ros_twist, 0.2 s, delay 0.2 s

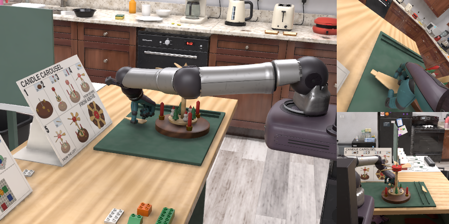R 667 -166 26, 0 0 -100, -21 -98 0, 21, tips 16 22 107, 17 70 108, 7 44 69, -10 40 61, -21 40 55. Base. Camera -16 1450 689, 31 -89 -33, -94 -35 4

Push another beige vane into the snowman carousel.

twist: {linear: {x: -0.002, y: -0.001, z: 0.006}, angular: {x: 0.00, y: 0.00, z: 0.00}}
gripper: {position: 0.006}
thumb: {thumb_x: 0.003, thumb_y: 0.005, thumb_z: -0.005}
index: {index_x: 0.000, index_y: 0.000, index_z: 0.000}
middle: {middle_x: 0.000, middle_y: 0.000, middle_z: -0.009}
ring: {ring_x: 0.000, ring_y: 0.005, ring_z: -0.007}
little: {little_x: -0.001, little_y: 0.007, little_z: -0.010}
cmd_vel: {linear: {x: 0.000, y: 0.000}, angular: {z: 0.00}}
